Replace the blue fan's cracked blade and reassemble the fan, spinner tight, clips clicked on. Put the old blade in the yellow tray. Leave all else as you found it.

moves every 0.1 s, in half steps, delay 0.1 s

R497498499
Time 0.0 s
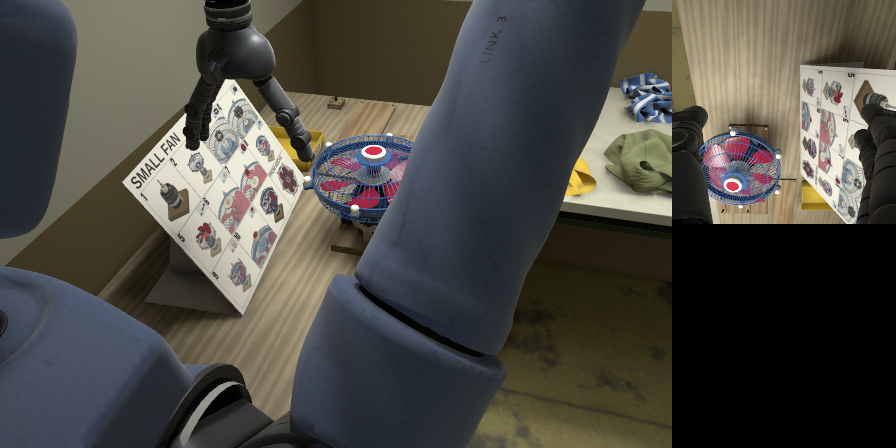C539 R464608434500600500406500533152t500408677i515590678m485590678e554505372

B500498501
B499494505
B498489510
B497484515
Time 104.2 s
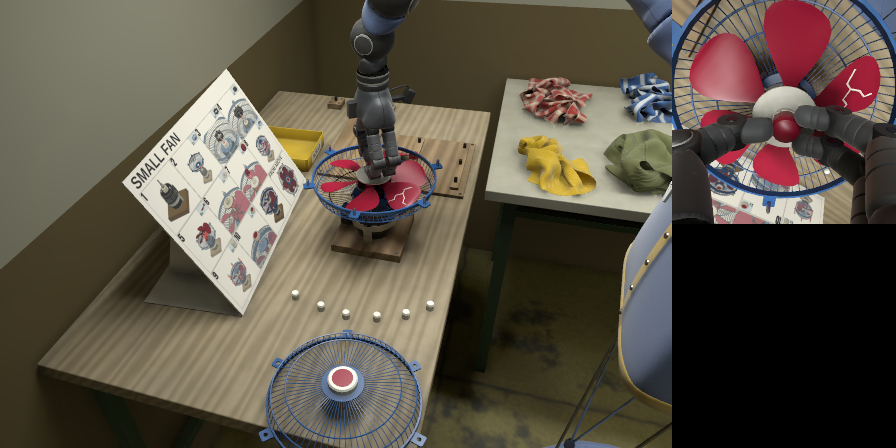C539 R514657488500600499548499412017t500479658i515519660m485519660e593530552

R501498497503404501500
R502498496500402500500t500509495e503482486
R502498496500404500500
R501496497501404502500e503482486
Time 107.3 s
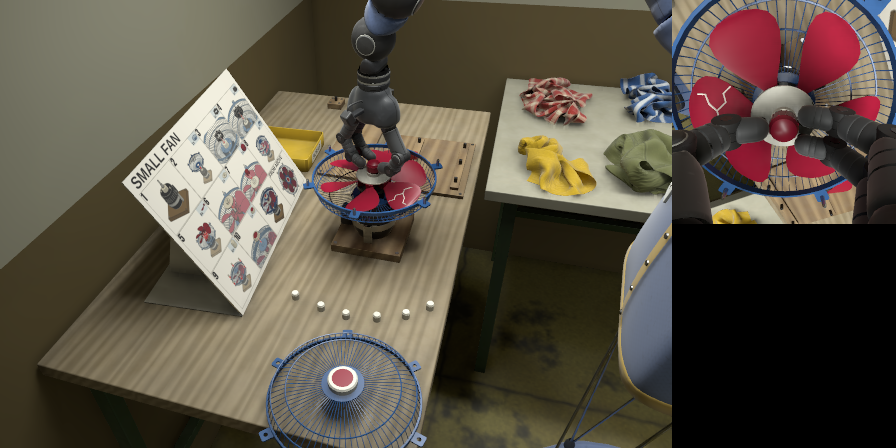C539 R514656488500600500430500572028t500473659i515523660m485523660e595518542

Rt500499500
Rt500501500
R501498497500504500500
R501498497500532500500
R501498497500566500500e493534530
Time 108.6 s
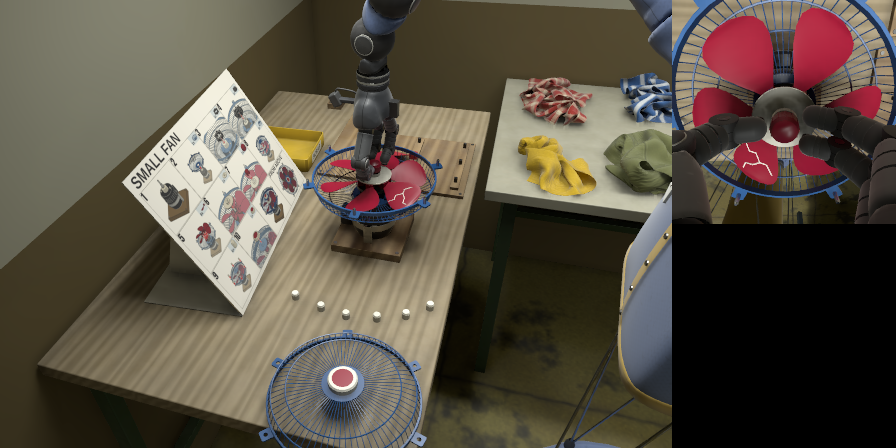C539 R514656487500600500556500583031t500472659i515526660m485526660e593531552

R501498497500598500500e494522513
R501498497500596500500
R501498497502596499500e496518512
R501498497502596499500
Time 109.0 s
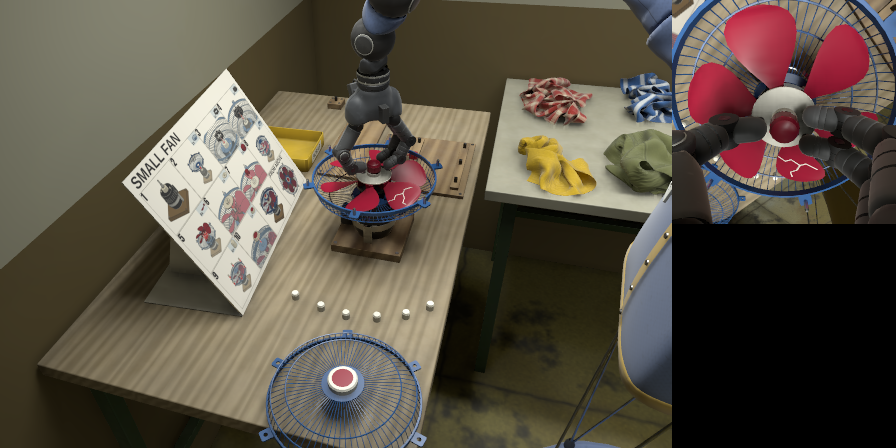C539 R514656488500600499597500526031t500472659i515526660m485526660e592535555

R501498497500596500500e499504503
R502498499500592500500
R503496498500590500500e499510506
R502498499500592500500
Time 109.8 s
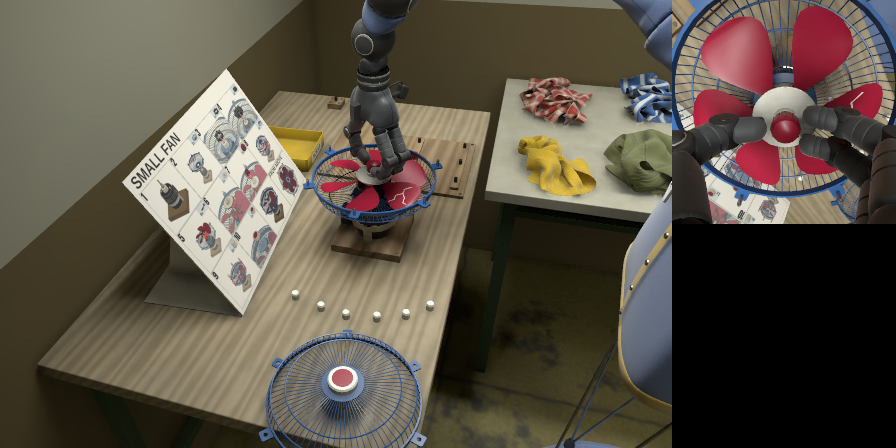C539 R514656488500600500542500409031t500472659i515526660m485526660e591540557

R502498496500596500500
R501498497500596500500e499520513
R502498499500598500500
R502498496500596500500e498518511
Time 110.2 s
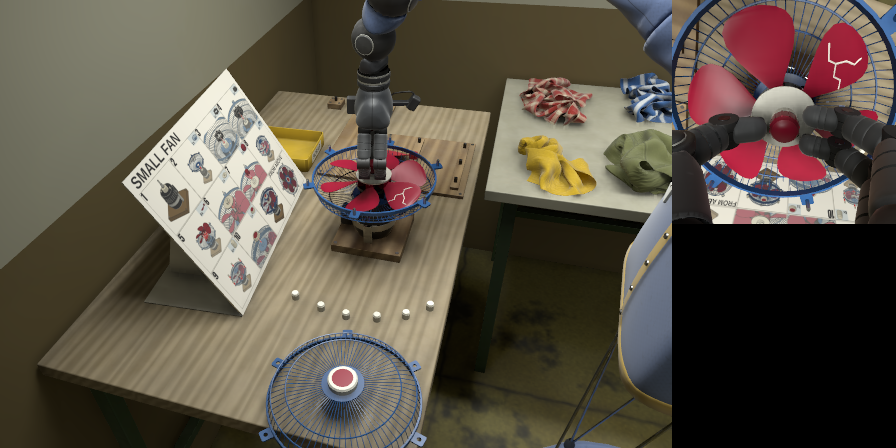C539 R514656488500600500472500404031t500472659i515526660m485526660e590543559

R502498496500596500500
R502498496500598500500e498516508
R502498496500596500500e501506502
R502496496500592500500e507470486
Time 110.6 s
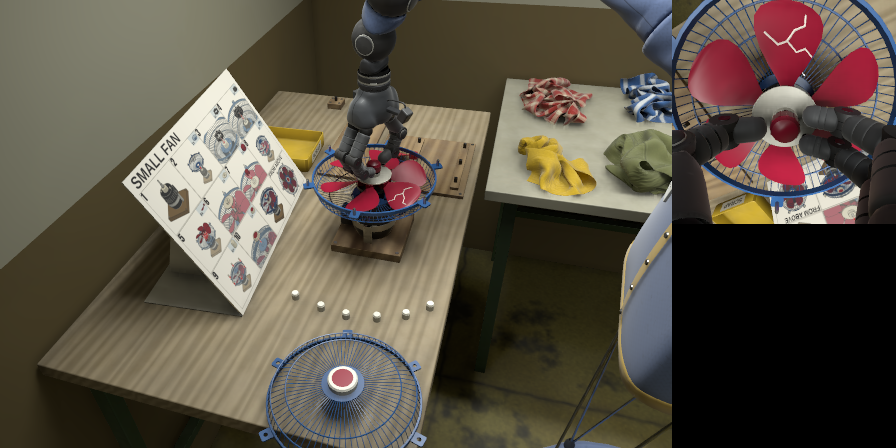C539 R514656488500600500415500447031t500472659i515526660m485526660e590545560

R502496496500580500500e507468486
R501494497500548500500
R501498497
hold
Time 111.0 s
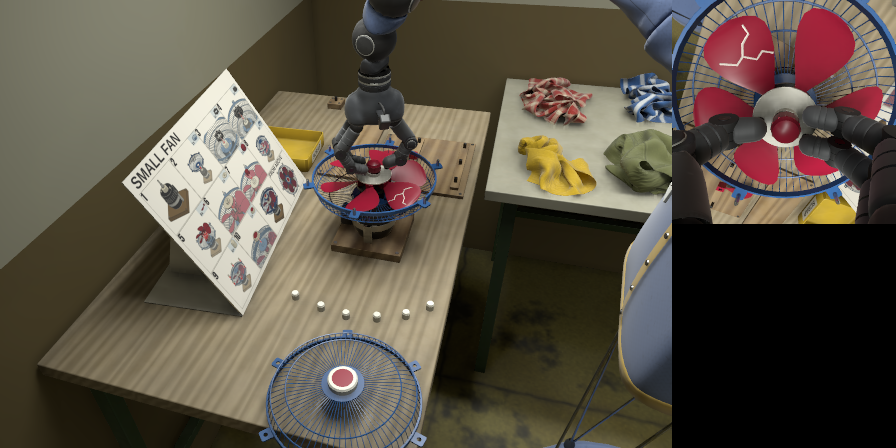C539 R514656488500600500400500491031t500472659i515526660m485526660e591541558

hold
Rt500505500i500495500m500495500
hold
Rt500505500i500495500m500495500
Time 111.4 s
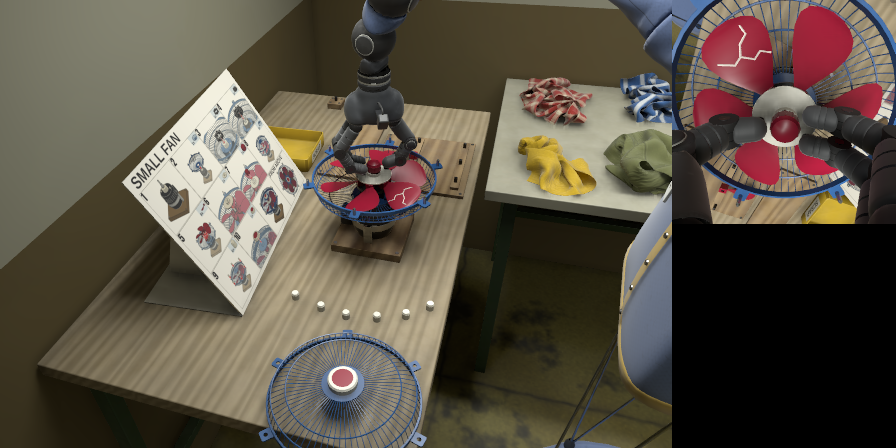C539 R514656488500600500400500490027t500475659i515524660m485524660e591541558

Rt500503500i500495500m500495500
Rt500500499i500499499m500500499
Rt500503497i500497498m500497498
Rt500508495i500494496m500494496
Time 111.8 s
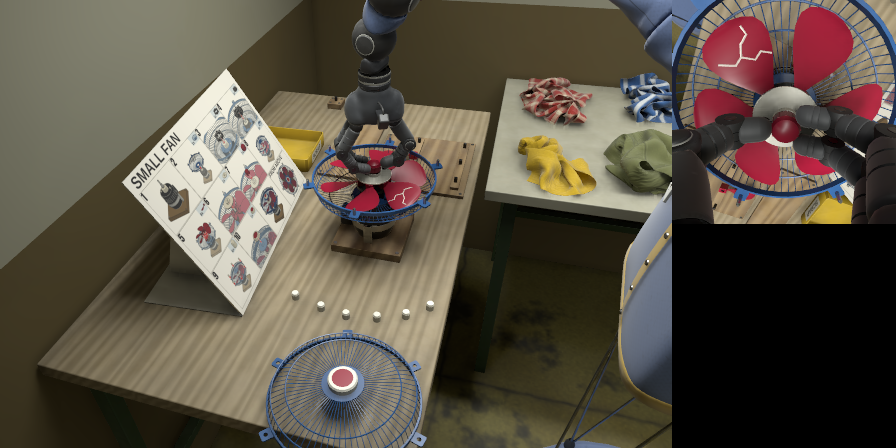C539 R514656488500600500400500490019t500477658i515519659m485519659e591541558

Rt500510495i500493497m500493497
Rt500511495i500491497m500492497
Rm500491497
R501498497500492500500
R501498497500462500500i500491496e500496496
R501498497500430500500t500511495m500491496
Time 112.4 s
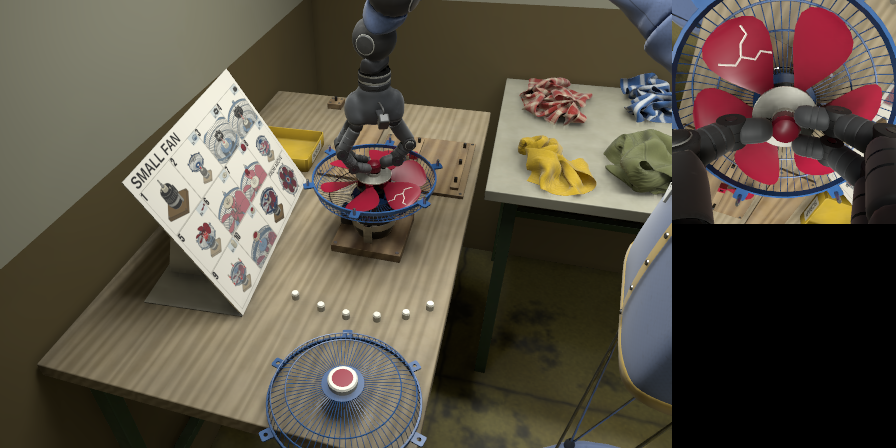C539 R514656488500600500401500485017t500479658i515518659m485518659e591540558

R501498497500412500500e503488493
R499498498502404499500
R499498498502402499500e501484490
R499498498500402500500
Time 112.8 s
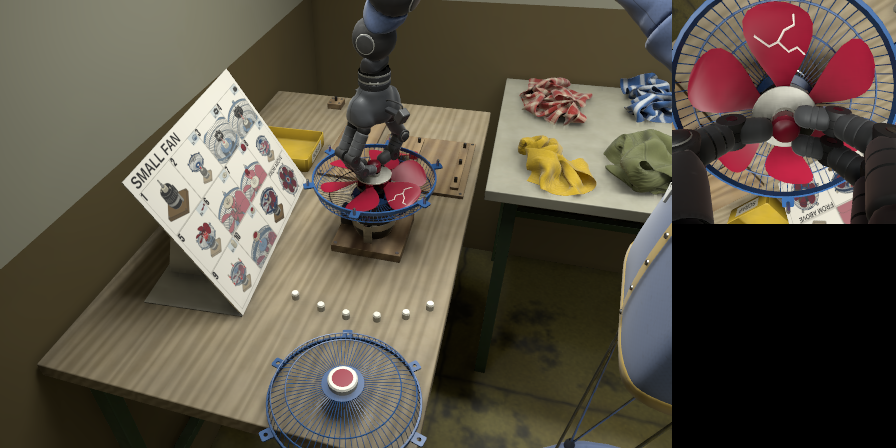C539 R514656488500600500431500428017t500479658i515518659m485518659e592537556

R501498497500402500500e502486492
R501498497500404500500
R501498497503404501500e501482487
R501498497501402502500
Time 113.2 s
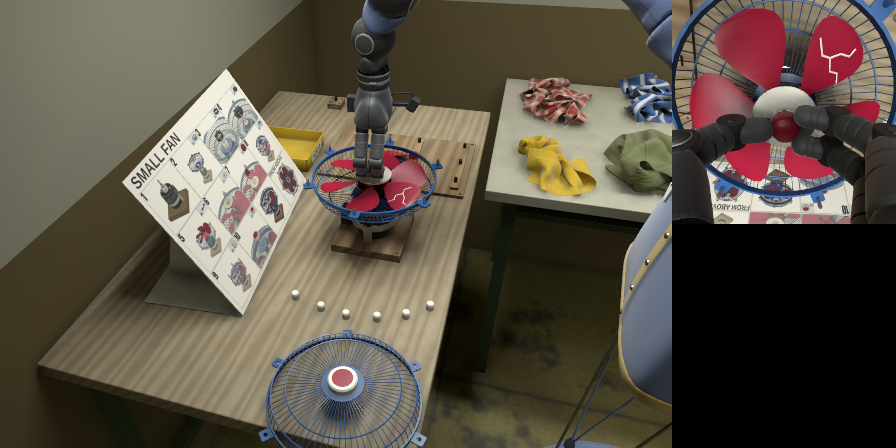C539 R514656488500600499495499400017t500479658i515518660m485518659e592533554

R501498497500402500500e501484487
R501498497502402499500
R501498497503404501500
R501498497501404502500e502484489
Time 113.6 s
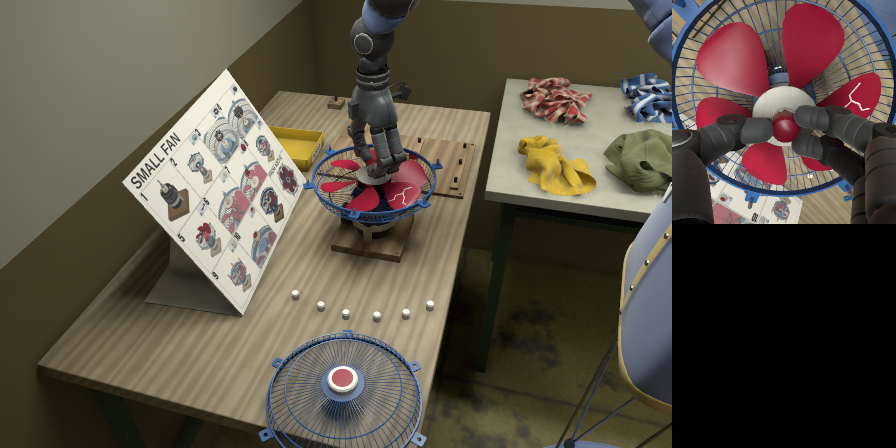C539 R514656488500600500563500422017t500479658i515518660m485518659e593529551

R501498497500404500500
R501498497500404500500e501482487
R501498497501402502500
R501498497501402502500t500510496i500490495m500490495e504482488
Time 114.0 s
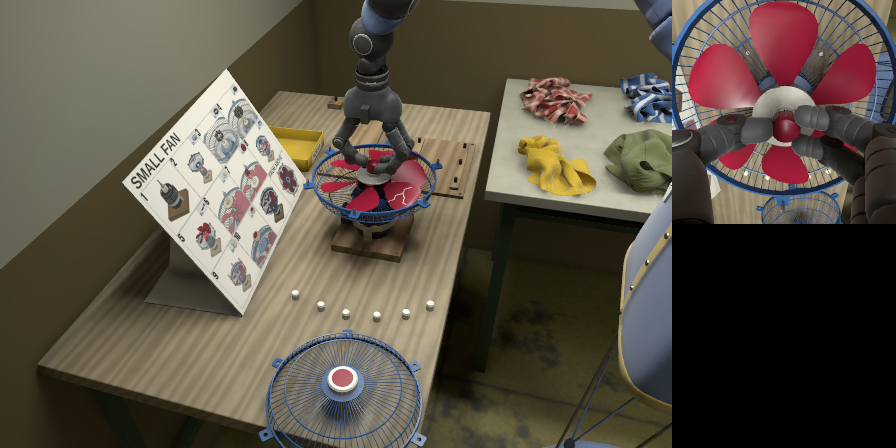C539 R514656488501600500598499482017t500479658i515519660m485519660e593525548

R501498497501402502500
R501498497501404502500e505482485
R502498499500404500500
R502498499500404500500
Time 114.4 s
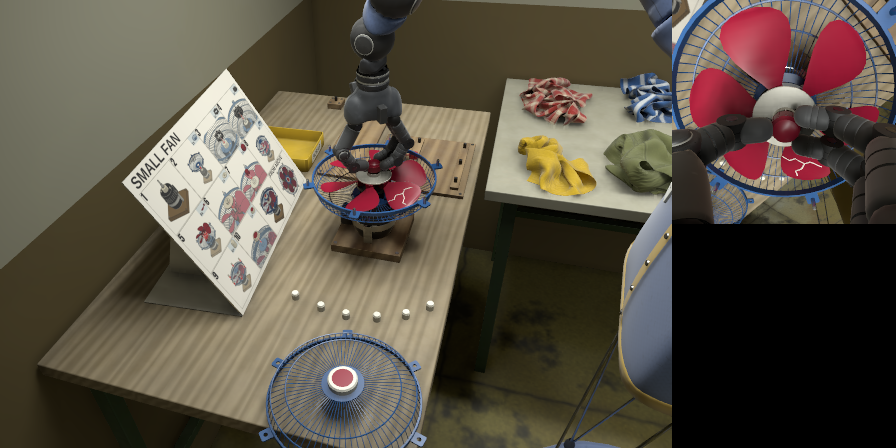C539 R514656487500600500586500551017t500479658i515518660m485518659e594520544

R502498499500402500500e503482486
R502498499500404500500
R502498499500402500500e504480483
R502498499498402501500
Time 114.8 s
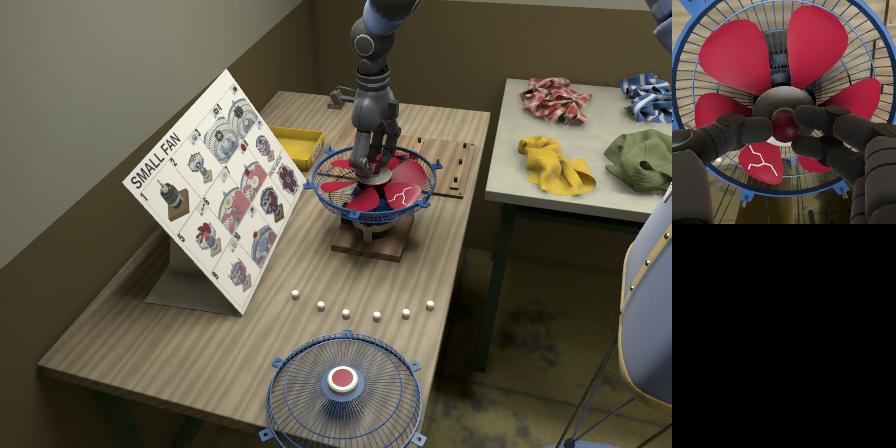C539 R514656487501600500531499595017t500479658i515518660m485518659e594516539

R502498499498402501500e505482482
R502498499500400500500
R502498499500404500500e497514514
R502498499500412500500e495546548
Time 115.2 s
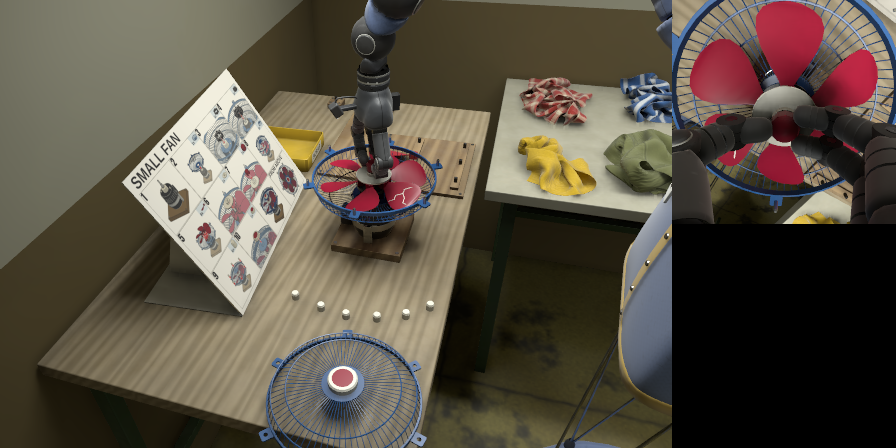C539 R514656487500600500459500591017t500478658i515518660m485518660e595513537

R501498502500442500500
R502498499500476500500
Rt500510496i500492496
hold
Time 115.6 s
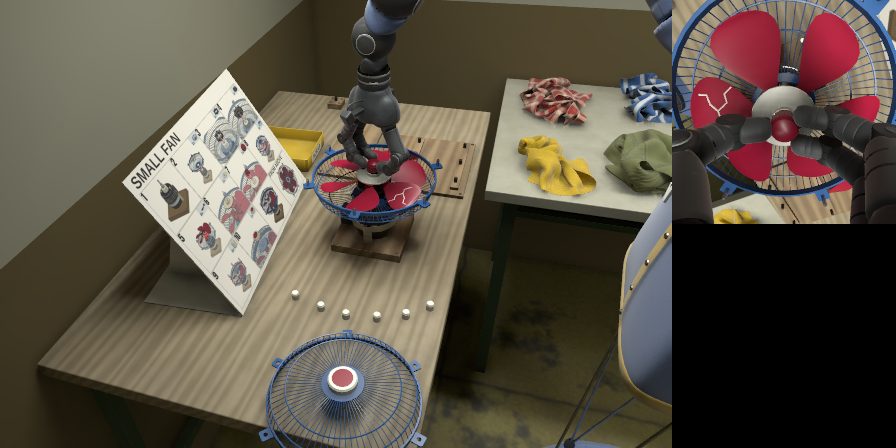C539 R514656487500600500430500571017t500478658i515518660m485518659e595517541

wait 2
Rt500506497i500495497m500495497
Rt500501500i500499500m500499500
Rt500499500i500501500m500501500
Rt500497500i500503500m500503500
Rt500496500i500504500m500504500
Rt500495500i500507500m500507500
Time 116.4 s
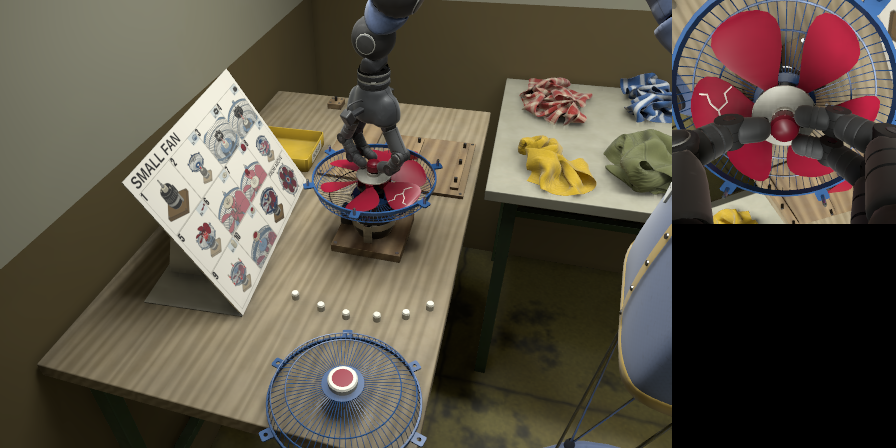C539 R514656487500600500430500572021t500475659i515520660m485519660e595517541

R501498497t500496500
Rt500499500
hold
hold
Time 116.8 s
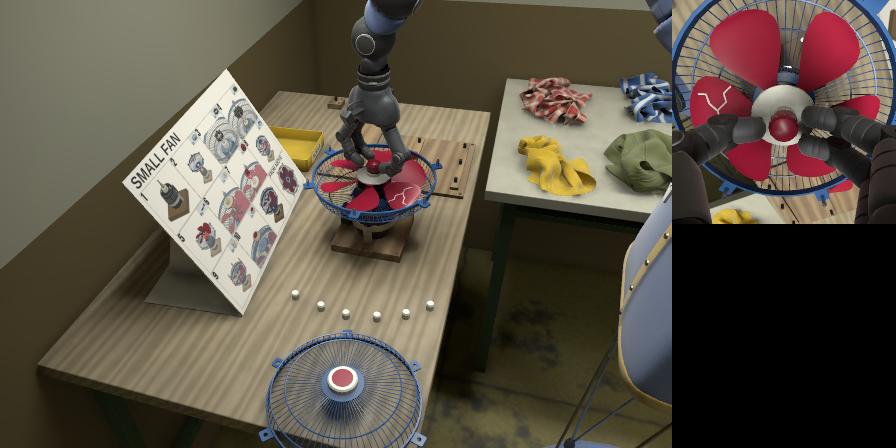C539 R514656488500600500431500572031t500472659i515526660m485526660e595517541

R501498497500512500500
R501498497500546500500
R500498496500576500500e492550543
R501498497500588500500
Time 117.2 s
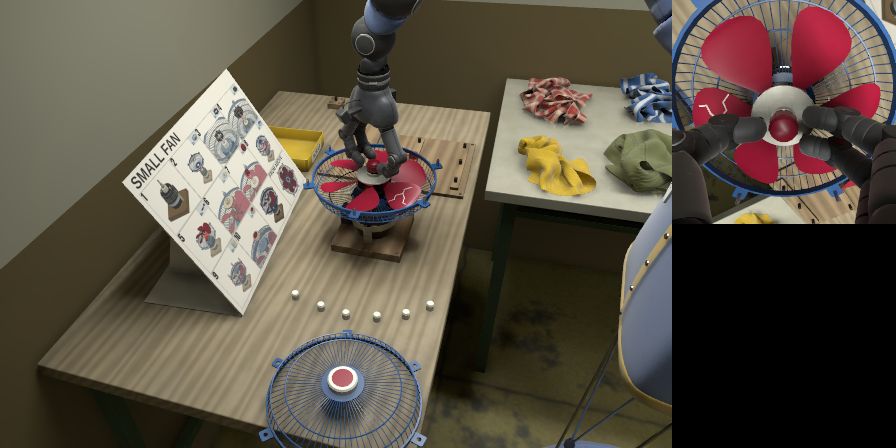C539 R514656487500600500455500589031t500472659i515526660m485526660e594521545

R502498499500590500500
R500496496502590499500
R500498493502594499500
R500498496500596500500
